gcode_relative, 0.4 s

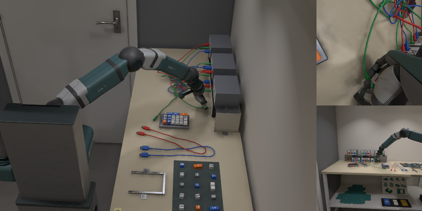R 489 -575 22, -30 -53 -79, 92 7 -39, 1, tips 18 34 106, 20 55 108, 6 45 63. Base. Camera -1041 -427 1184, 80 5 -60, 6 -100 0

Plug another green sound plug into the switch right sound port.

G91 G1 X0.3 Y-3.7 Z-0.1 A-0.1 B0.1 C-0.5 S0.4
